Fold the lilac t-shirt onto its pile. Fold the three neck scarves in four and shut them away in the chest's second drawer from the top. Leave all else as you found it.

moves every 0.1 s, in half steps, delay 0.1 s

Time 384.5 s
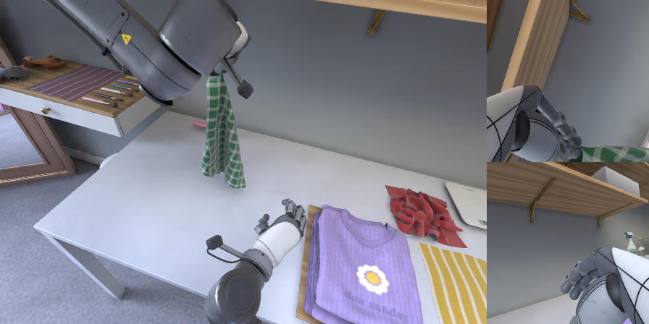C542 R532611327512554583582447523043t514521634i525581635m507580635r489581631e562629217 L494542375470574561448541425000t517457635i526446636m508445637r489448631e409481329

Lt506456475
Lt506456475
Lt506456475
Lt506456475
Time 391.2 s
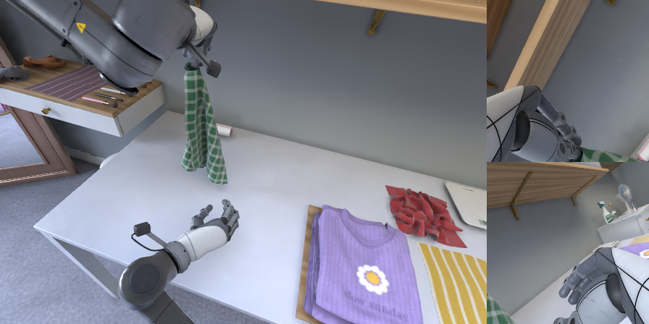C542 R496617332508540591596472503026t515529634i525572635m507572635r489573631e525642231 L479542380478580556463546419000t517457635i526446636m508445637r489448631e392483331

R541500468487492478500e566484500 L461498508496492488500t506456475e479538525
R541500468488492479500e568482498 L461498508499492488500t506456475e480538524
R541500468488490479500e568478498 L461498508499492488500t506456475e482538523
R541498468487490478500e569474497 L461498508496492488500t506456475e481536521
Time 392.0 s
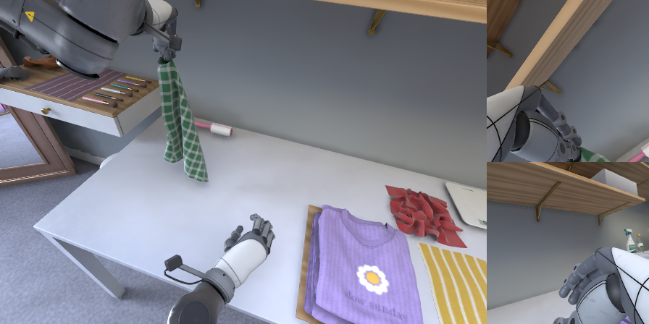C542 R517616319509556582580446527026t515529634i525572635m507572635r489573631e557632217 L460541386489585551483549414000t517457635i526446636m508446637r489448631e369488329

R531496495490482485500e575448513 L461498508498492487500t506457476e488532518
R531496495488480486500 L461498508496492488500t506457476
R531498495488480486500 L461498508497492490500t506457476
R530498494488480486500 L463500509500490493500t506457476
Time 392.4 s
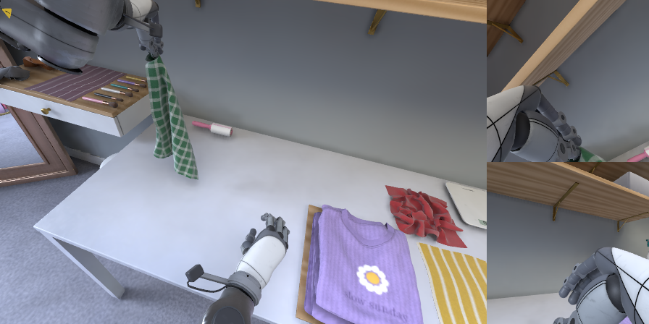C542 R523615319504562578570442542026t515529634i525572635m507572635r489573631e569624214 L453540389494587549491548413000t517457635i526446636m508446637r489448631e362490327

R530498494488480486500 L464500511499488496500t506457476
R531498495490480485500 L465502513500486497500t506457476
R531498495490480485500e568418516 L465502513502486499500t506457476
R531498495488480486500e564412518 L465502513502488499500t506457476
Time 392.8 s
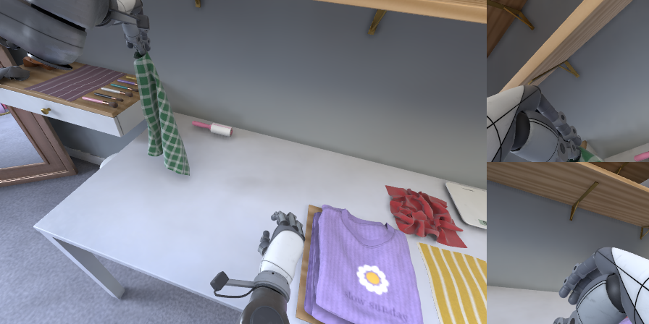C542 R530614318499569573557440557026t515529634i525572635m507572635r489573631e583610209 L445540392494587549500549413000t517457635i526446636m508446637r489448631e356493326

R530498494488480486500e556412517 L464502511500488497500t506457476
R530498494488480486500e550414516 L462504512500486497500t506457476
R530500494488480486500e545416515 L462504512502486499500t506457476
R533500494488480486500e537416518 L463502514500486500500t506457476
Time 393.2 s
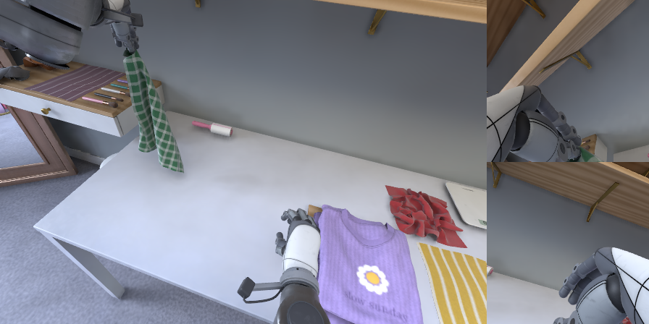C542 R537613318496575566541441570026t515529634i525572635m507572635r489573631e595591205 L437541396491587549509549414000t517457635i526446636m508446637r489448631e353495325

R533500494488480486500e530420518 L465502513499486498500t506457476
R533500494488480486500e524426520 L465502513500486497500t506457476
R531500492488480486500e519432520 L462502512502486499500t506457476
R533500491488480486500e513440522 L460504513502486499500t506457476
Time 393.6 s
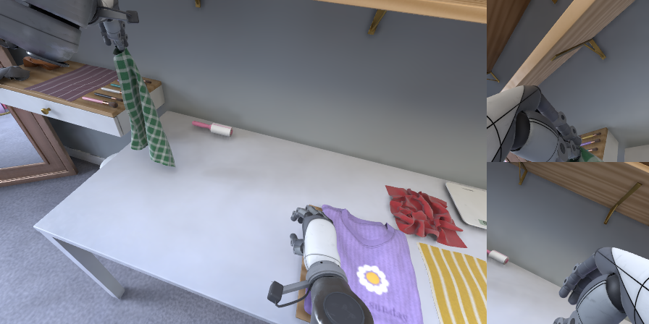C542 R545613317494582558524445580026t515529634i525572635m507572635r489573631e602570201 L429541399487587548519549415000t517457635i526446636m508446637r489448631e350496324

R534498493488480486500e512446524 L462504515502488499500t506457476
R536500492488482486500e510452527 L463502514502488499500t506457476
R539500489488482486500 L462502512500486497500t506457476
R539500489489484488500 L464502511500486497500t506457476e536510533
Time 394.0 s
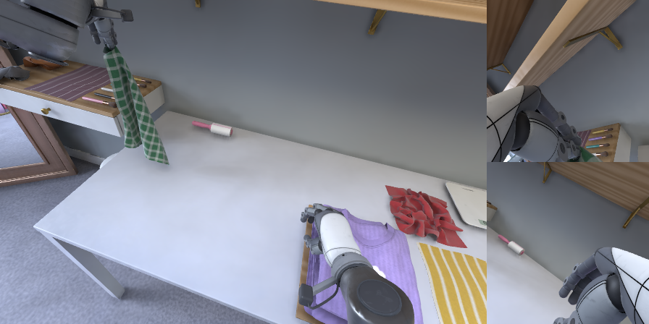C542 R551612317495587549505451587026t515529634i525572635m507572635r489573631e604552198 L421542403483586547527550418000t517456635i526446636m508446637r489448631e347498323

R532500490491488491500 L471502508502490499500t506457476e539508534
R522502489493492493500 L481500504500494500500t506457476
R515504490 L490500500500496500500t506457476
L496500498t506457476
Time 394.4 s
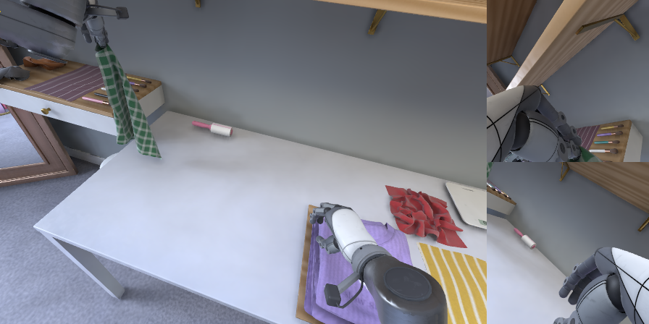C542 R557611316496591542493458590026t515529634i525572635m507572635r489573631e603542197 L415542406480586546534550420000t517456635i526446636m508446637r489448631e346498322

Lt506457476
R505504489502500499500 Lt506457476
Lt506457476
Lt506457476
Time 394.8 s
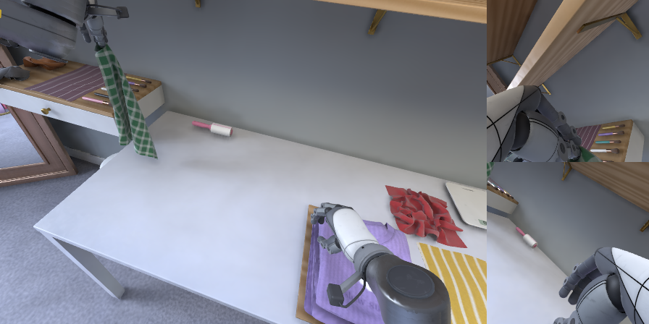C542 R557611316496591542492458590026t515529634i525572635m507572635r489573631e603541197 L414542406480586546535550421000t517456635i526446636m508446637r489448631e346498322

R506504491500502500500 Lt506457476
Lt506457476
L499500498t506457476
Lt506457476
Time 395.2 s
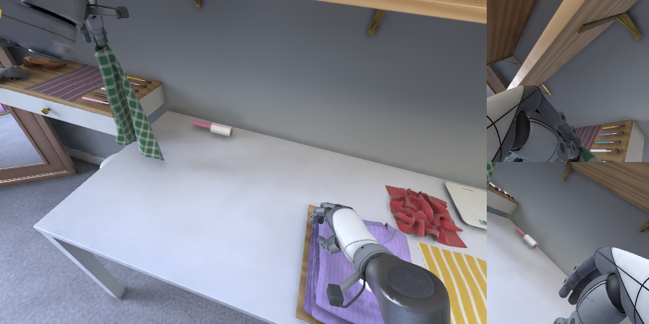C542 R557611316496591542492458590026t515529634i525572635m507572635r489573631e603541197 L414542406480586546535550421000t517456635i526446636m508446637r489448631e346498322

Lt506457476
Lt506457476
Lt506457476
Lt506457476
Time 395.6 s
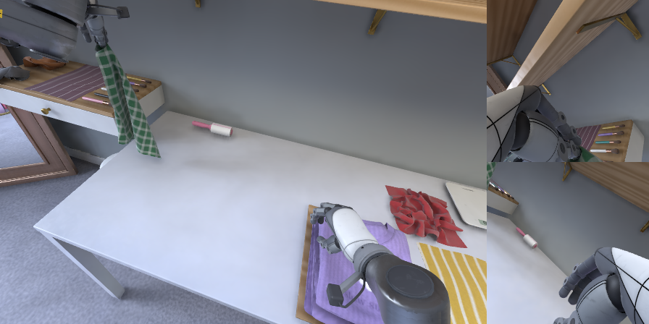C542 R557611316496591542492458590026t515529634i525572635m507572635r489573631e603541197 L415542406480586546534550421000t517456635i526446636m508446637r489448631e346498322

L499506496t506457476
L505516494t506457476
R507504490 L513530494t506457476
L521546492t506457476
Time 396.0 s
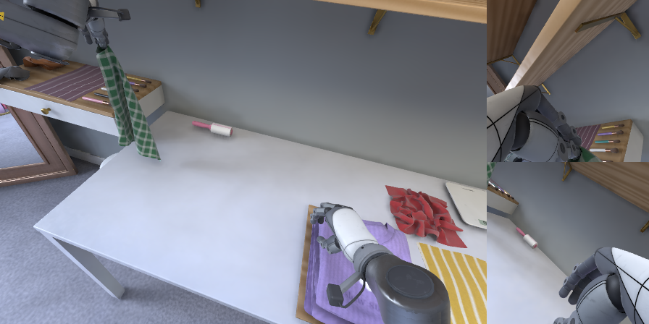C542 R557611316496591542492458590026t515529634i525572635m507572635r489573631e603541197 L415544406480586546535550421000t517456635i526446636m508446637r489448631e347498323

L530554491t506457476
L536554489497502500500t506457476e576524559
L541550485496504498500t506457476e577522556
L543546484496504498500t506457476e577526556
